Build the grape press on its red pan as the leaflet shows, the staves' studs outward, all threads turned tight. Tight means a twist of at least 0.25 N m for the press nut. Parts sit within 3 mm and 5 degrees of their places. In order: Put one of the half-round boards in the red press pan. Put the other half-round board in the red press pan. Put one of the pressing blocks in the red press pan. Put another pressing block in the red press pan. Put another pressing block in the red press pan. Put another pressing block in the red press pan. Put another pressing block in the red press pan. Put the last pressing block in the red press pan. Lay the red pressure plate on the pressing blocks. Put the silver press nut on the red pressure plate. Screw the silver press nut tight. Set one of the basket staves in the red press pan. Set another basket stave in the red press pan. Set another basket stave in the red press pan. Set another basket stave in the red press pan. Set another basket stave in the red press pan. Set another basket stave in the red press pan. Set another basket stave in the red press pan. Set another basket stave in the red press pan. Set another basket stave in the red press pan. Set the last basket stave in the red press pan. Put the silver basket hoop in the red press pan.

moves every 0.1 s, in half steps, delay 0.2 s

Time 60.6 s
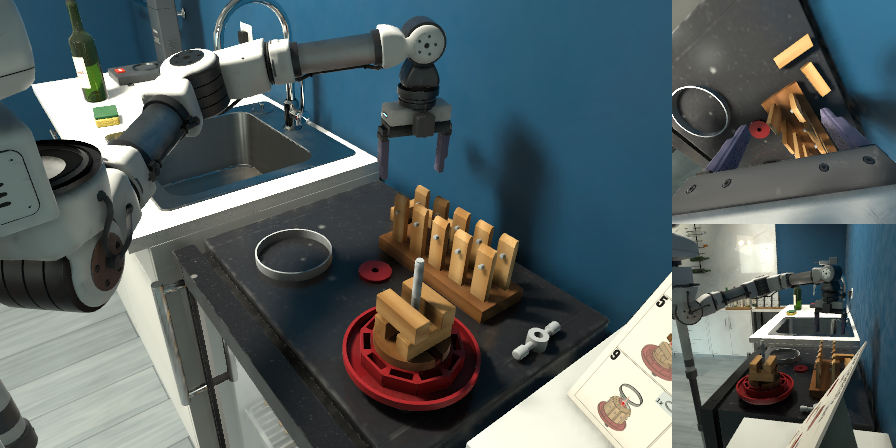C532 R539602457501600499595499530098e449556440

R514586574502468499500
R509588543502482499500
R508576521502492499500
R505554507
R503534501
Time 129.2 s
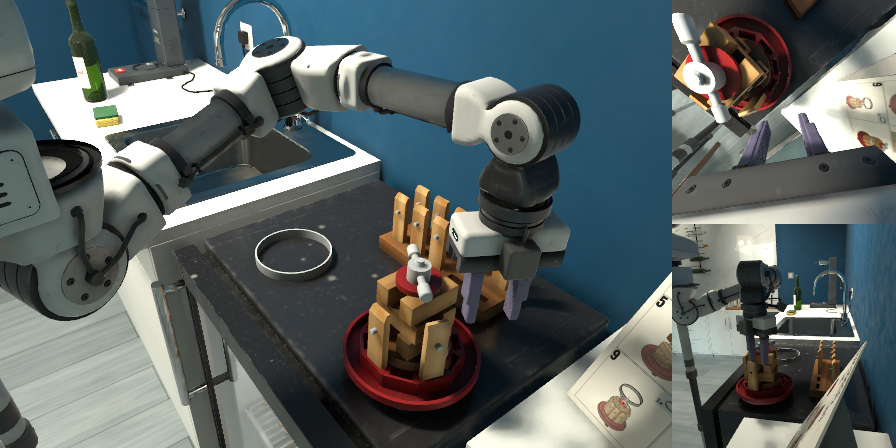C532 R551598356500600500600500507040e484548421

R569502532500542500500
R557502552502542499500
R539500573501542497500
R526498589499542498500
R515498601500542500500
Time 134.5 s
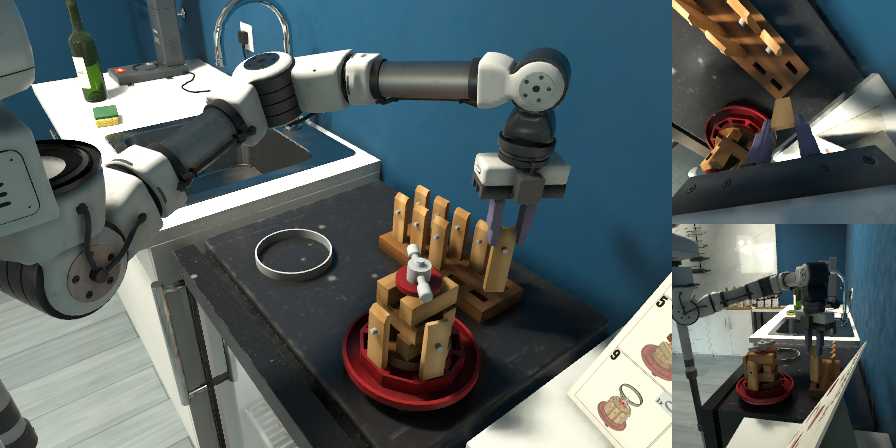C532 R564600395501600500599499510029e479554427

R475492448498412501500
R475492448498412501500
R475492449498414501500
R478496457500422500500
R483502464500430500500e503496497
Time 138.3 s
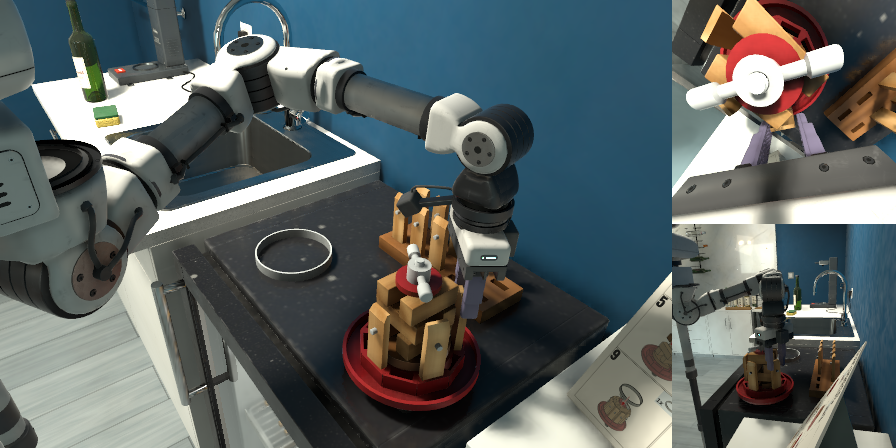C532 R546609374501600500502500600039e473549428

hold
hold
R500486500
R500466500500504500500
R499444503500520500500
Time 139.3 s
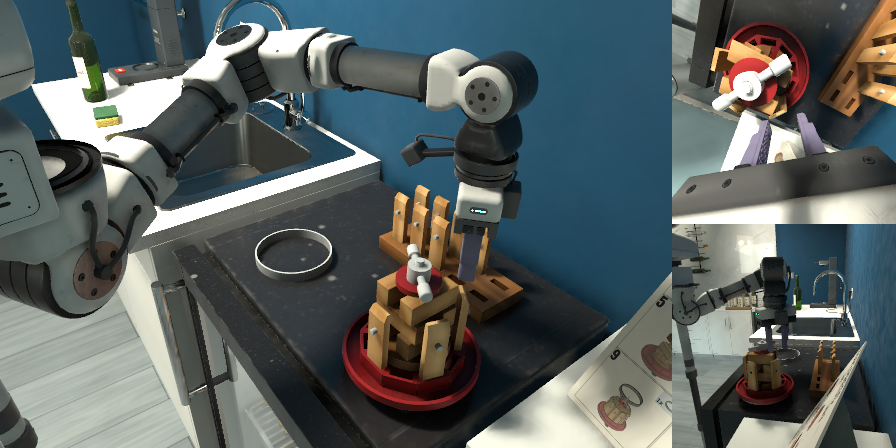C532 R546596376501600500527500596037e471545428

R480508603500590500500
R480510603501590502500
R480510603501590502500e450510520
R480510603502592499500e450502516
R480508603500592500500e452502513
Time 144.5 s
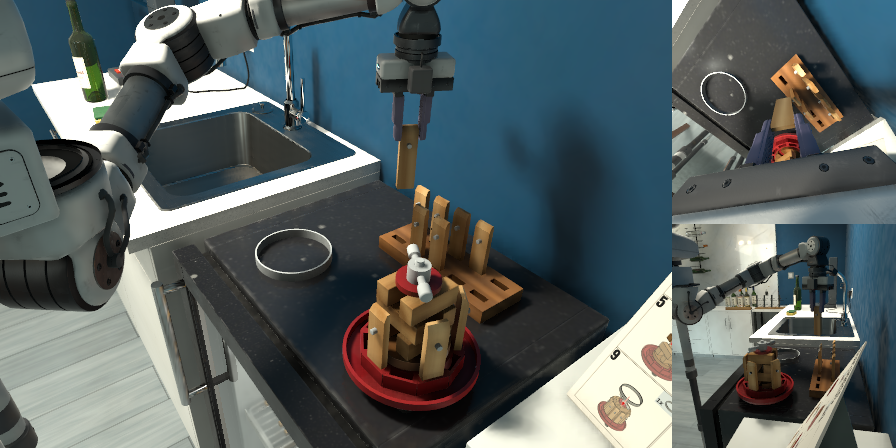C532 R534576438501600500598499517029e445540436

R506472440500410500500e505468483
R508480433500410500500e513494495
R508492427500410500500e513498495
R508502423500410500500e516504498
R507512421500410500500e517508500
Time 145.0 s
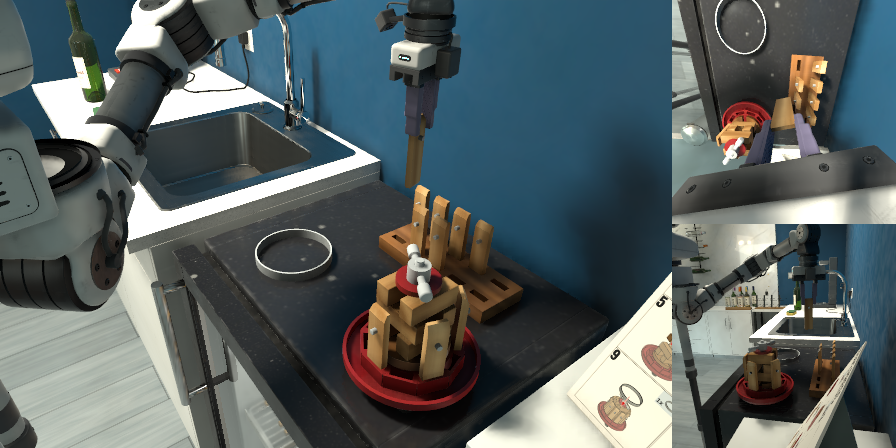C532 R535568423501600500557499582029e447533432

R506522423497408499500e520512501
R508534433497408499500e518512502
R506544440500410500500e518518504
R504556452500410500500e517522507
R505566460500410500500e515534512
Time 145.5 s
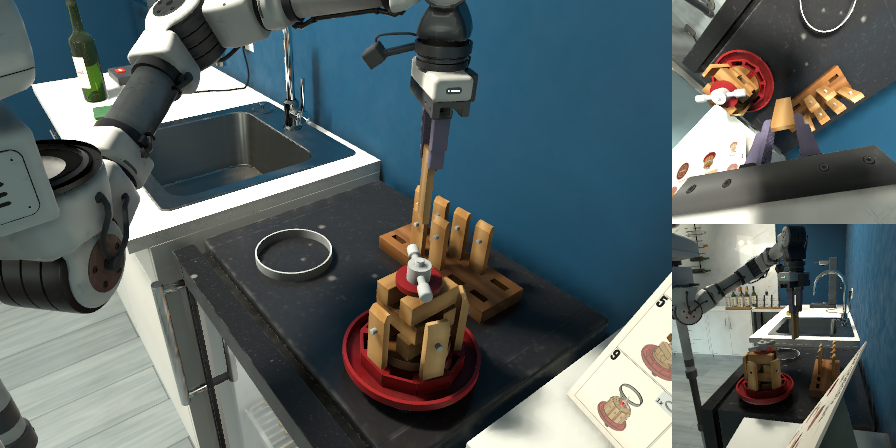C532 R537573404501600500481501598029e451535431

R502572471500412500500e510524509
R501578480500418500500e508530510
R500574489500428500500e505536513
R501566491499440498500e505536513
R496552482500456500500
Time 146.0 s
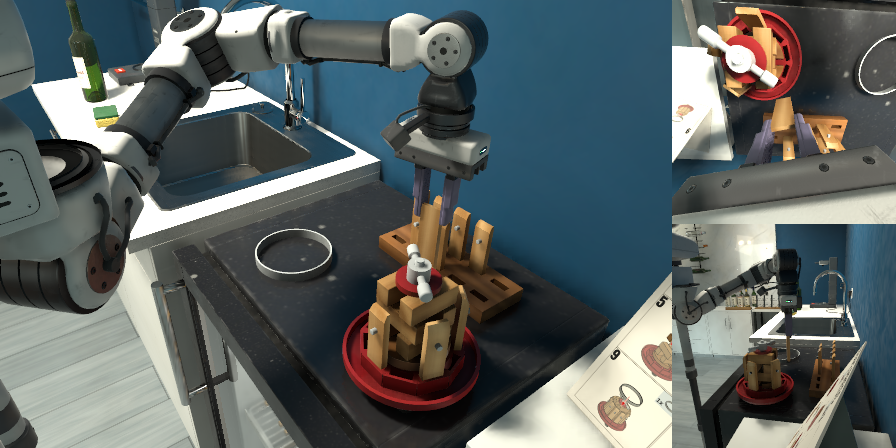C532 R537591396501600500419501558029e455541434

R489536470500472500500
R488520466500486500500
R490508474
R495502487
hold
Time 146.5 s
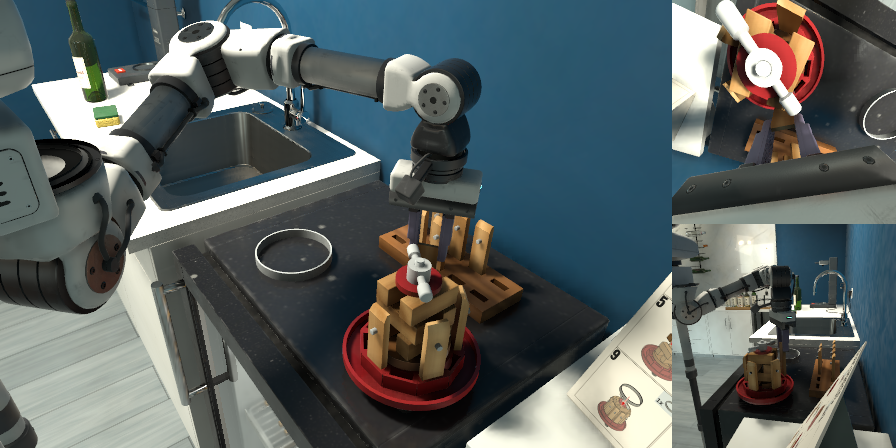C532 R536601390501600500406501533029e456545435

hold
R500498500
hold
hold
R500500500
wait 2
R500502500
R500506500
R500508500
R500510500
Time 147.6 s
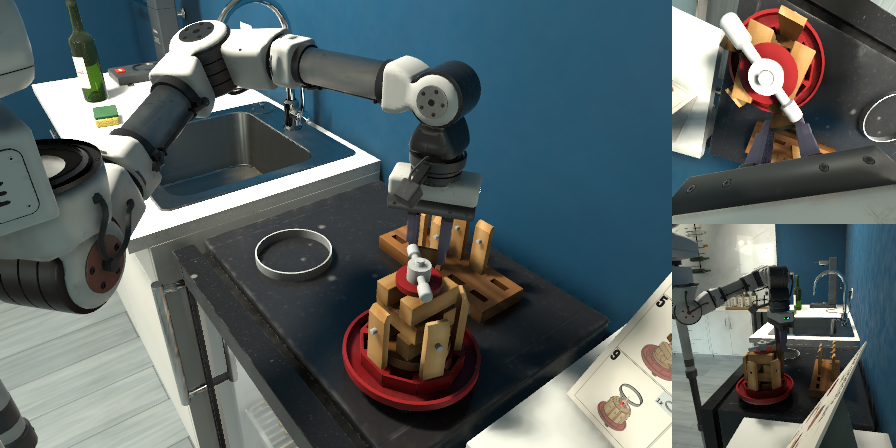C532 R535602389501600500406501533029e456545435

R500512500
R500512500
R500510500
R500510500
R500512500
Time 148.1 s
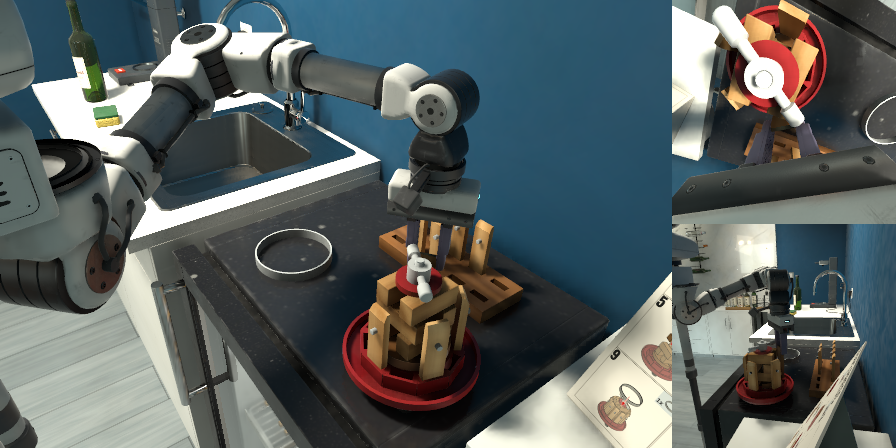C532 R535604389501600500406501533029e456546435

R500512500
R500510500
R500510500
R500510500
R500510500
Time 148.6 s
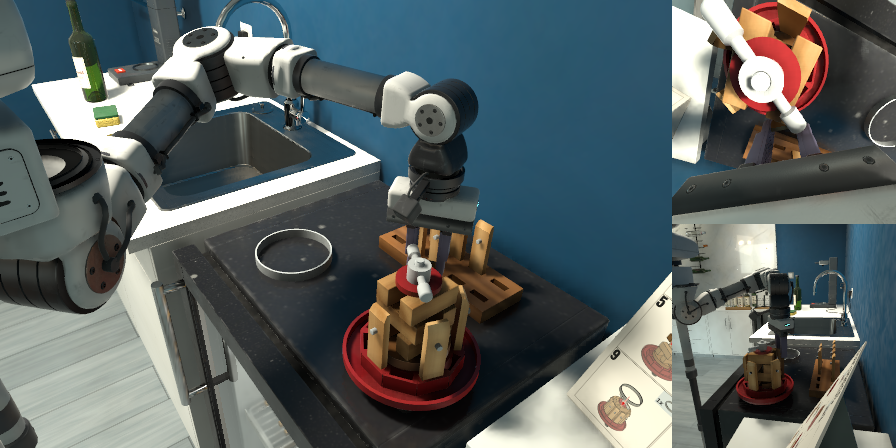C532 R535607389501600500406501533029e456548436

R500506500500500500510
R500502500500500500508
hold
R500500500
hold
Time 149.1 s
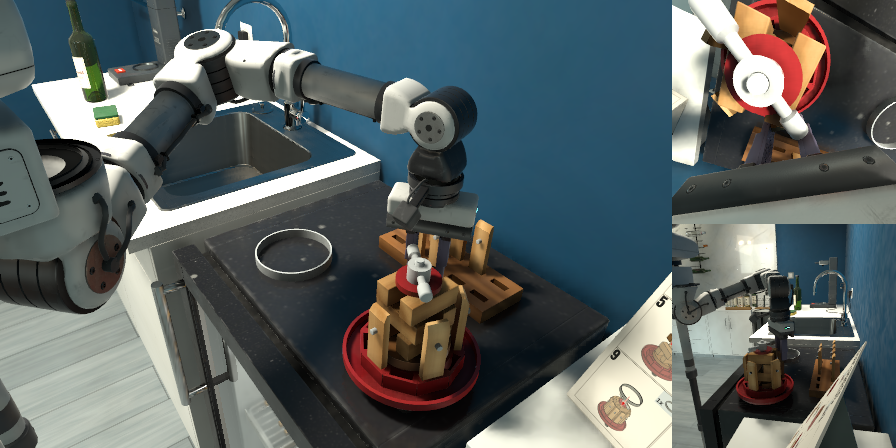C532 R535609389501600500406501533029e457548436

hold
hold
hold
hold
R500486500
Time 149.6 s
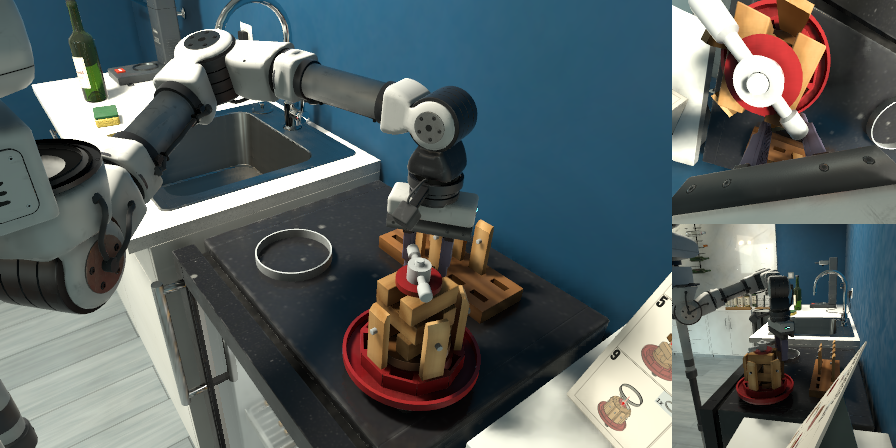C532 R535609389501600500406501533037e457548436

R500470500
R501454504500502500500
R505452513500506500503
R510462533500516500500
R517478553500528500500
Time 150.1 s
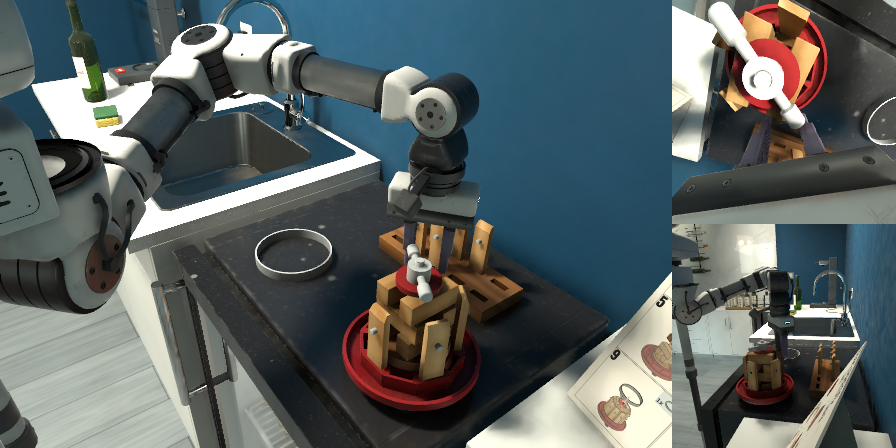C532 R535605389501600500406501533037e456546435

R523490568500536500500
R525498576500538500500
R526500578500540500500
R526500578500540500500
R526502578502540499500
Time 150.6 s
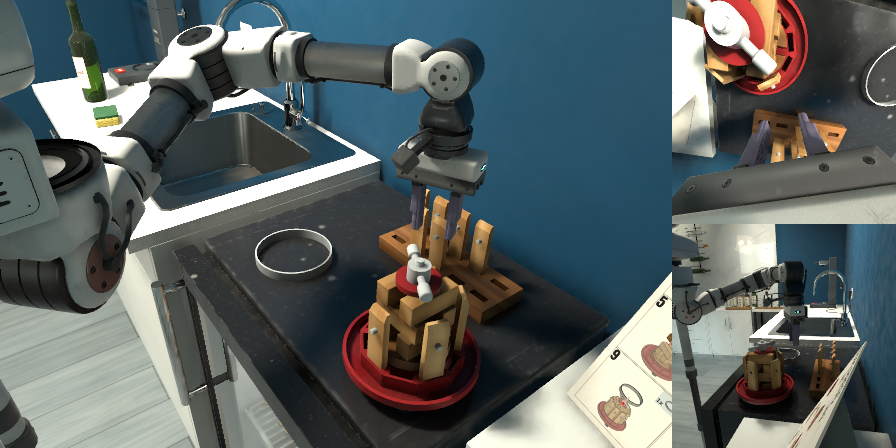C532 R540598403501600500416501555040e455548436

R524504572502538499500
R520512561502532499500
R514522544500524500500
R509526524
R503522509
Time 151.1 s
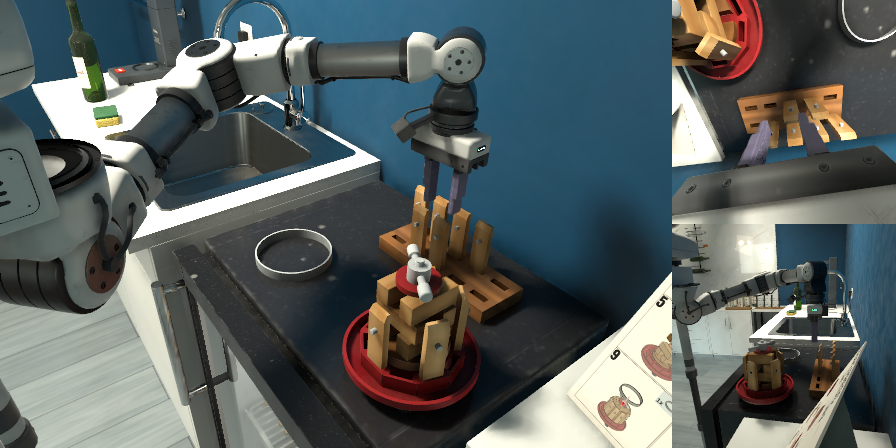C532 R546599421501600500439501579040e457552437

R501514502
R500506500
hold
hold
hold
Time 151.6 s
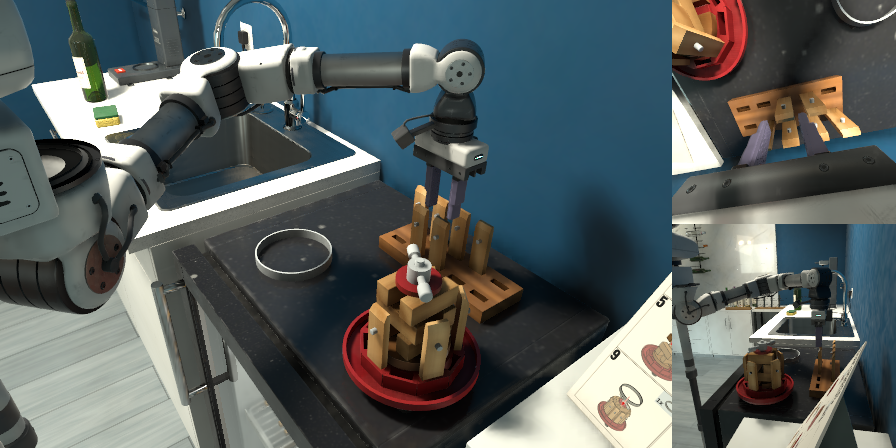C532 R547603425501600500443501582040e457555437

R500500500500502500500
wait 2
R500510500
R500524500e499520504
R500538500
R500544500
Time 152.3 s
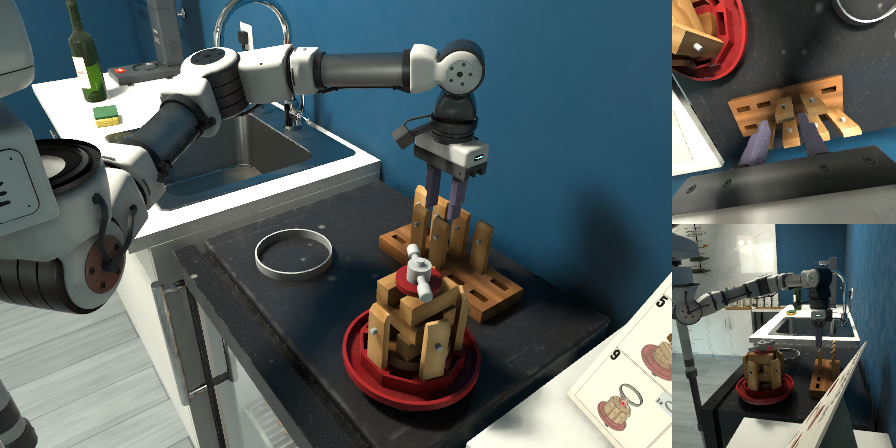C532 R547603425501600500444501583040e457555437

R500538500
R500524500
R500512500
hold
R500500500
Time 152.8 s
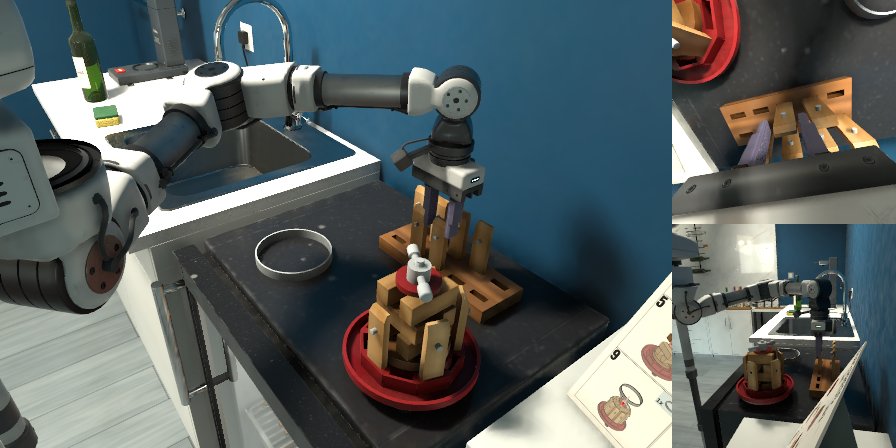C532 R547613425501600500444501583040e457560439

R500498500500500500478
hold
hold
hold
hold
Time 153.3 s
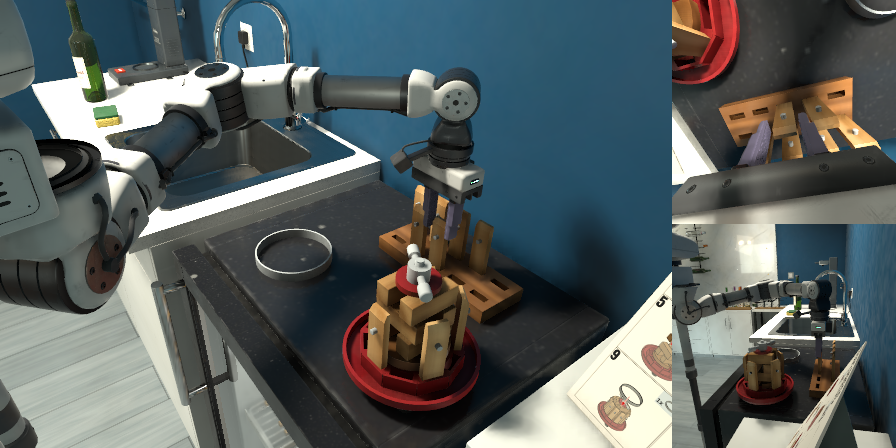C532 R547613425501600500444501583040e457561439

hold
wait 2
R500486500
R500468500502502499500
R496452495502510499500
R486446486500522500500
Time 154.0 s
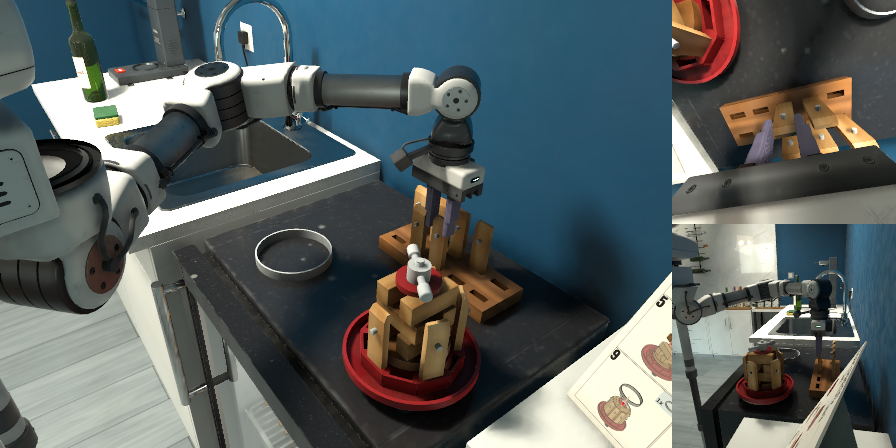C532 R547613425501600500444501583029e457560439

R466454464498542501500
R442468440500560500500
R422478420500572500500
R412482411501578502500
R408484406499580503500
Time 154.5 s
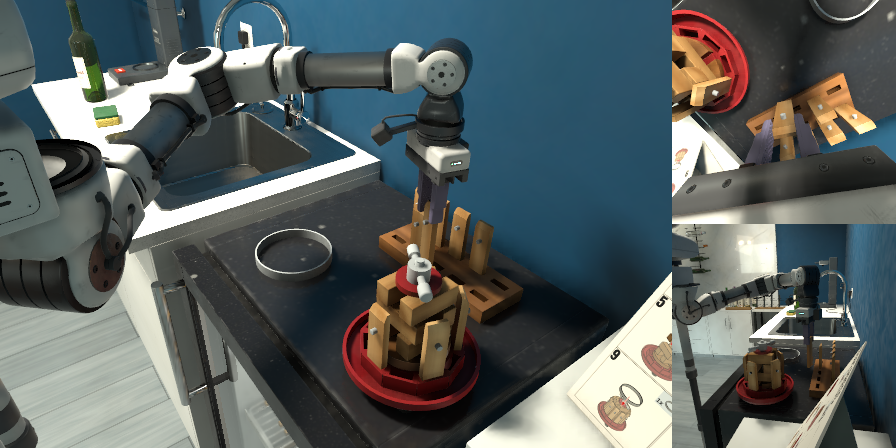C532 R539601416502600501474500597029e452555439

R412486409499578503500
R419488419499570503500e465488502
R432492431499560503500e473478497
R452504449498548501500
R470516464498538501500
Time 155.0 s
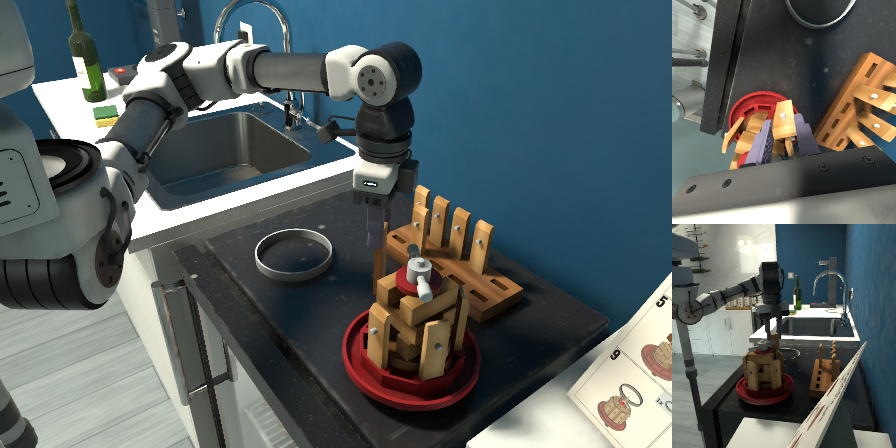C532 R517597394501600501539499592029e441554441

R499520473498524501500
R521520475500514500500
R529514479
R524506483
R514500491
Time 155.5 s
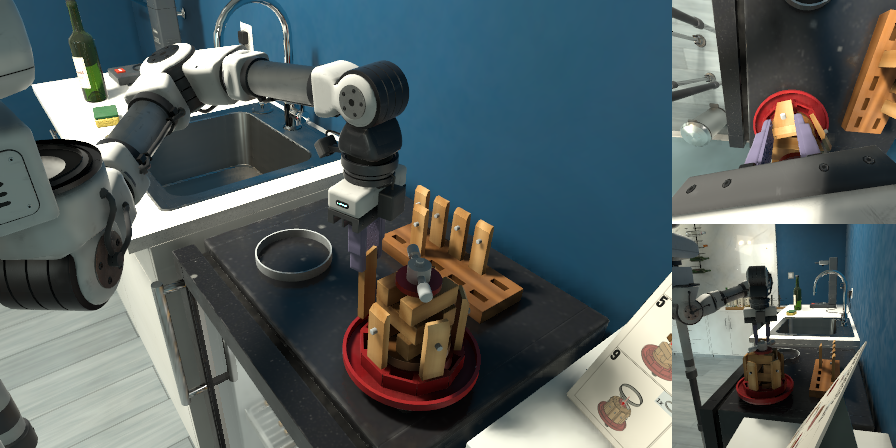C532 R515601386501600500561499580029e442554441

R505500496
hold
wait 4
R500502500
R500506500498500501500
R500508500
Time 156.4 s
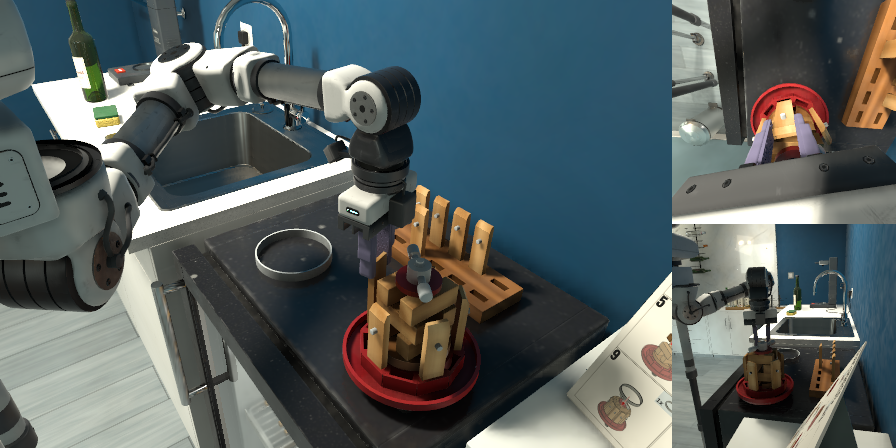C532 R517602384501600500561499580029e446554440

R500510500
R500510500
R500510500
R501510502
R500512500
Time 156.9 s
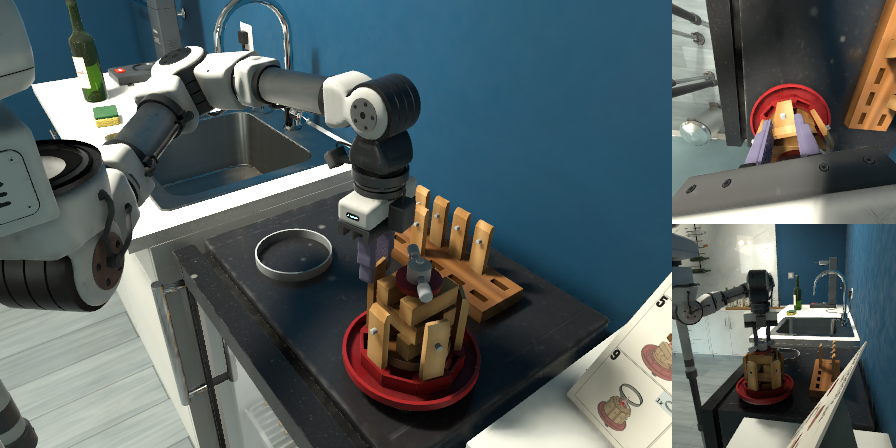C532 R517604384501600500561500580029e446555440

R500512500
R500512500
R500510500
R500510500
R500510500
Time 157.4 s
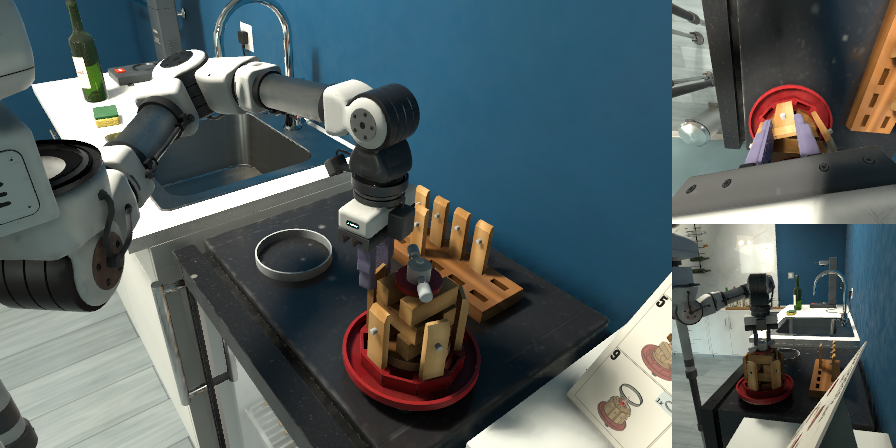C532 R517607384501600500560500580029e446557441

R500510500
R500506500500500500510
R500504500500500500508
hold
R500500500
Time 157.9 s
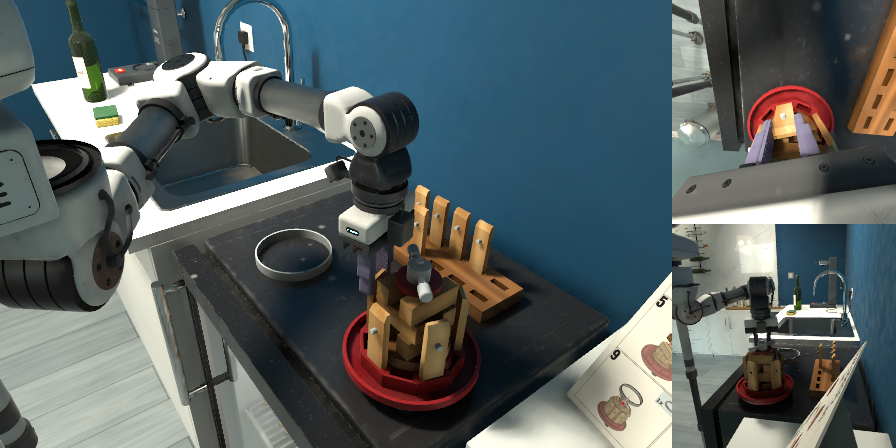C532 R517609384501600500560500580029e446558441

hold
hold
hold
hold
R500486500
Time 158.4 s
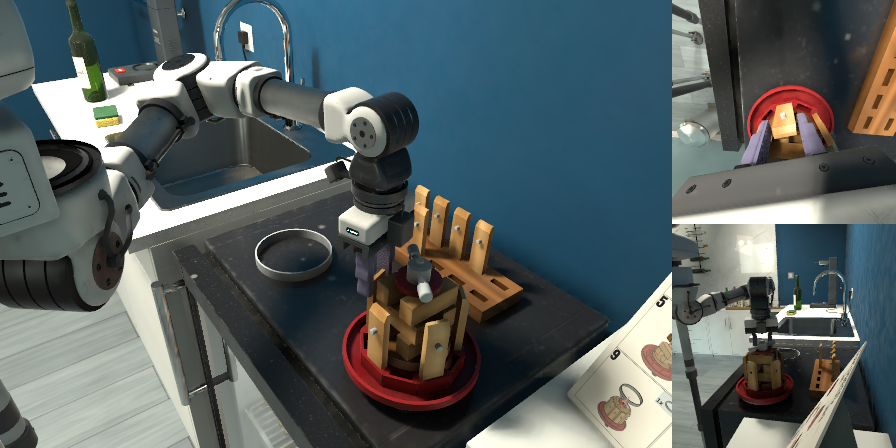C532 R517609384501600500560500580037e446558441

R500472500500502500500
R501458502500508500500
R503456508500518500503
R511462524500538500500
R518474544501556502500
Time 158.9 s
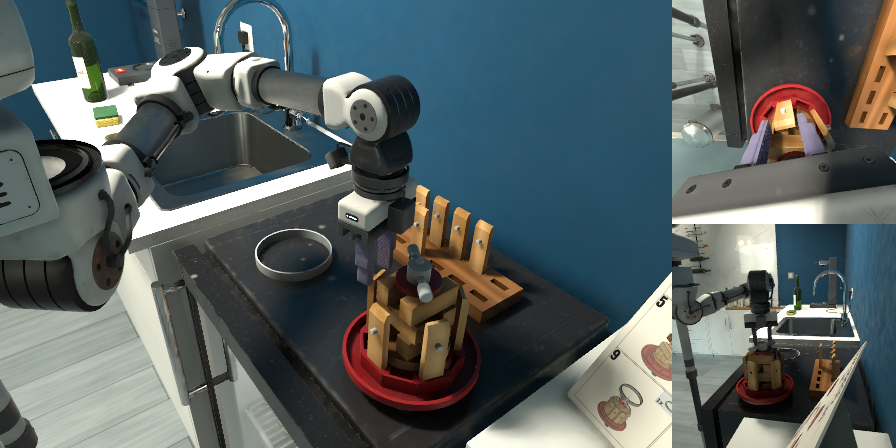C532 R517603384501600500563500577037e446556440

R528488566500570500500e490500502
R536496581500578500500e487494500
R537500589500584500500e487484498
R538500588500586500500e494496500
R538500588502586499500
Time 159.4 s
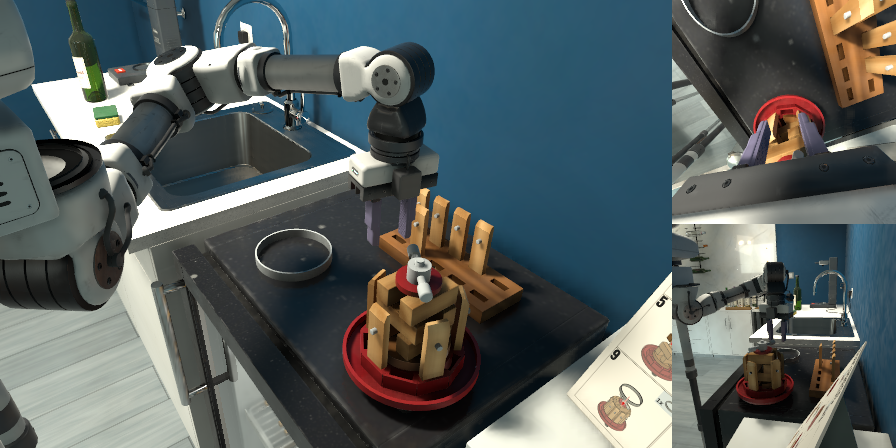C532 R523598396500600500592500539040e444555441

R538502588502586499500e508502499
R537500589502584499500e508492497
R535498585502582499500
R534502575500576500500
R529508562500568500500
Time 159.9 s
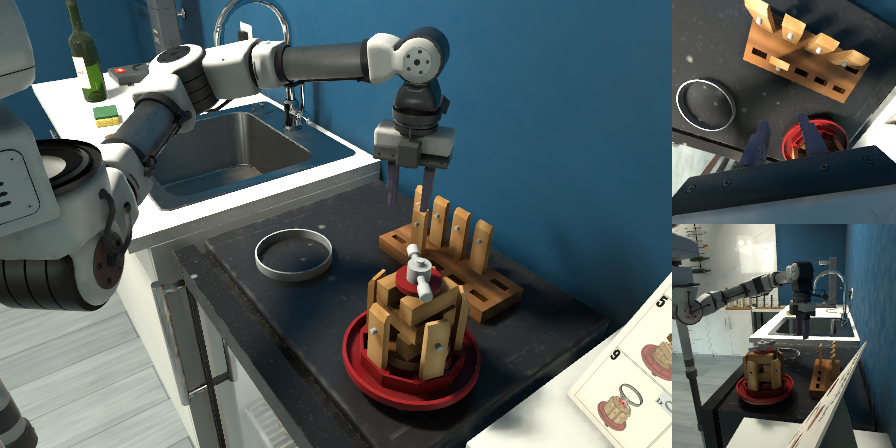C532 R532598419500600500594500466040e445555440

R521516546502556499500
R513522529501544497500
R505524515500528500500
R502520506500516500500
R500512500
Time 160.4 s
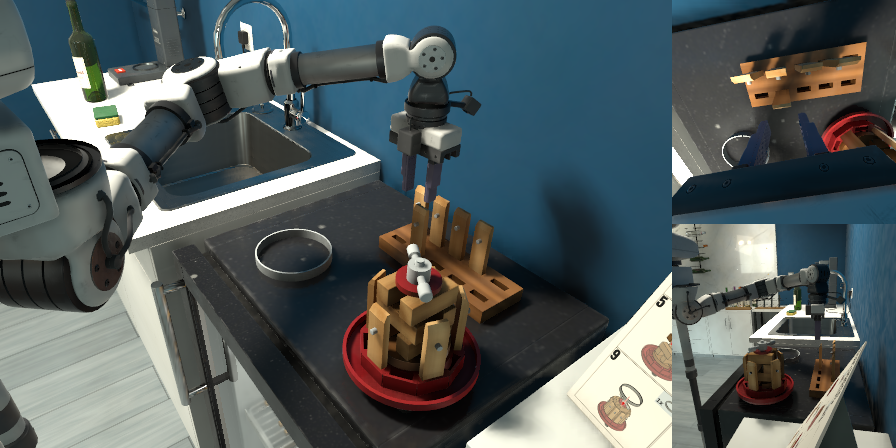C532 R539601434501600500562500422040e449559440

hold
hold
hold
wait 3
R502512499
R502524499
